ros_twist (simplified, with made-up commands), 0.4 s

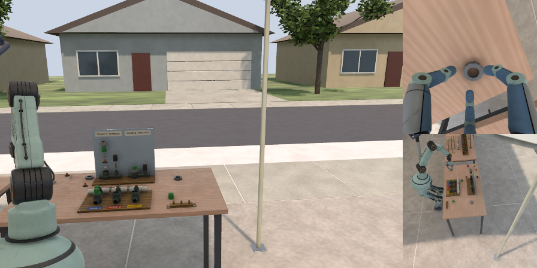R 358 237 47, 0 -1 -100, -48 88 -1, 60, tips 0 -38 147, 33 18 147, -33 19 147. Base. Camera -1051 -535 685, 97 -4 -23, -4 -100 -1

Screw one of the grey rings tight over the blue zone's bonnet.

twist: {linear: {x: -0.002, y: 0.004, z: -0.010}, angular: {x: 0.01, y: -0.01, z: 0.05}}
gripper: {position: 0.060}
thumb: {thumb_x: 0.000, thumb_y: 0.000, thumb_z: 0.000}
index: {index_x: 0.000, index_y: 0.000, index_z: 0.000}
middle: {middle_x: 0.000, middle_y: 0.000, middle_z: 0.000}
cmd_vel: {linear: {x: 0.000, y: 0.000}, angular: {z: 0.000}}
